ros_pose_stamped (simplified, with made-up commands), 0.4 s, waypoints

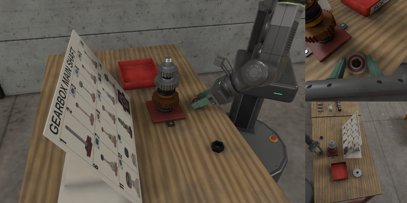R 444 -246 19, -12 -70 -71, -99 16 0, 49. Base. Camera 1137 -200 537, -75 -23 -61, -31 95 2
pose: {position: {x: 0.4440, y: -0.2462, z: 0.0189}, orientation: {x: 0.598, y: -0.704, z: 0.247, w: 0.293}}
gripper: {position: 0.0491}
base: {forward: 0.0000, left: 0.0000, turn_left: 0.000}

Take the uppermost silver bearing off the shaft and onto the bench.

pose: {position: {x: 0.4438, y: -0.2462, z: 0.0183}, orientation: {x: 0.598, y: -0.704, z: 0.247, w: 0.293}}
gripper: {position: 0.0681}
